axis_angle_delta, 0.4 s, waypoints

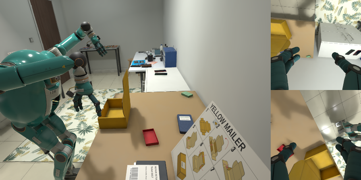R 518 -361 997, 0 0 -100, -91 42 0, 108, tips 0 -63 146, 12 62 146, -12 62 147. L 455 275 1154, 49 0 -87, -2 100 -1, 88, tips 0 53 145, 12 -52 146, -12 -52 147. Base. Camera 804 -974 1357, -9 91 -39, 100 7 -7

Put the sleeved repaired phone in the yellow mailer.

right position: 0.1 -0.1 -0.2; gripper: 10.9; thumb: 0.0 0.0 0.0; index: 0.0 0.0 0.0; middle: 0.0 0.0 0.0
left position: 0.1 -0.2 -0.1; rotation: 0.67 0.74 0.07 0.2; gripper: 8.8; thumb: 0.0 0.0 0.0; index: 0.0 0.0 0.0; middle: 0.0 0.0 0.0
base: 5.4 -4.0 3.7
